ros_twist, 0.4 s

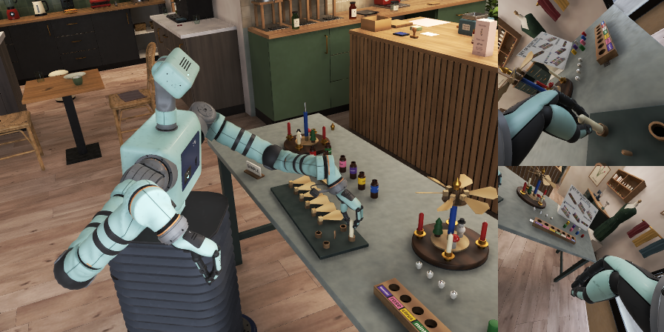R 320 -546 311, 0 1 -100, 100 -8 0, 0, tips 12 36 104, 18 44 105, 3 41 105. L 612 -4 75, 0 0 -100, -91 41 0, 1, tips 12 -31 104, 18 -51 105, 4 -39 103. Base. Camera 602 -1241 928, -21 87 -45, 98 19 -10

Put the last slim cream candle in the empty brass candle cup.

right_twist: {linear: {x: 0.000, y: 0.000, z: 0.000}, angular: {x: 0.00, y: 0.00, z: 0.00}}
right_gripper: {position: 0.000}
right_thumb: {thumb_x: 0.000, thumb_y: 0.000, thumb_z: 0.000}
right_index: {index_x: 0.000, index_y: 0.000, index_z: 0.000}
right_middle: {middle_x: 0.000, middle_y: 0.000, middle_z: 0.000}
left_twist: {linear: {x: -0.041, y: 0.001, z: 0.117}, angular: {x: 0.00, y: 0.00, z: 0.00}}
left_gripper: {position: 0.000}
left_thumb: {thumb_x: 0.000, thumb_y: 0.000, thumb_z: 0.000}
left_index: {index_x: 0.000, index_y: 0.000, index_z: 0.000}
left_middle: {middle_x: 0.000, middle_y: 0.000, middle_z: 0.000}
cmd_vel: {linear: {x: 0.000, y: 0.000}, angular: {z: 0.000}}
